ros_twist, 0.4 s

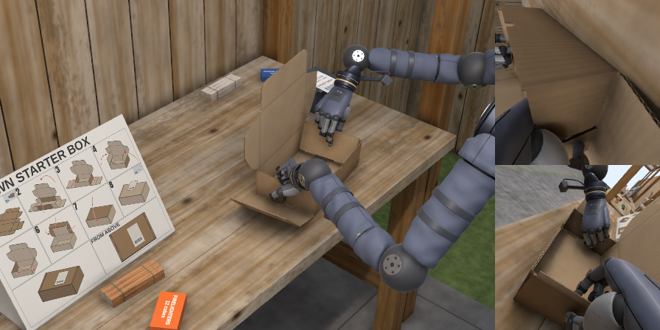R 572 -18 59, -1 14 -99, -6 99 14, 11, tips 15 31 124, 17 64 124, 6 51 74, -10 41 58, -22 41 53. L 588 230 24, 74 23 -64, -14 97 18, 0, tips 18 -36 107, 19 -50 107, 6 -46 63, -10 -43 56, -22 -42 51. Base. Camera -266 1485 1180, 49 -66 -58, -80 -60 1

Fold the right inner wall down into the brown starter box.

right_twist: {linear: {x: 0.001, y: 0.000, z: 0.002}, angular: {x: 0.00, y: 0.00, z: 0.00}}
right_gripper: {position: 0.000}
right_thumb: {thumb_x: 0.002, thumb_y: 0.019, thumb_z: -0.007}
right_index: {index_x: 0.005, index_y: -0.023, index_z: -0.006}
right_middle: {middle_x: 0.000, middle_y: 0.004, middle_z: -0.005}
right_ring: {ring_x: 0.000, ring_y: 0.000, ring_z: -0.012}
right_little: {little_x: 0.002, little_y: 0.003, little_z: -0.010}
left_twist: {linear: {x: 0.000, y: 0.000, z: 0.000}, angular: {x: 0.00, y: 0.00, z: 0.00}}
left_gripper: {position: 0.000}
left_thumb: {thumb_x: 0.000, thumb_y: 0.000, thumb_z: 0.000}
left_index: {index_x: 0.000, index_y: 0.000, index_z: 0.000}
left_middle: {middle_x: 0.000, middle_y: 0.000, middle_z: 0.000}
left_ring: {ring_x: 0.000, ring_y: 0.000, ring_z: 0.000}
left_little: {little_x: 0.000, little_y: 0.000, little_z: 0.000}
cmd_vel: {linear: {x: 0.000, y: 0.000}, angular: {z: 0.000}}
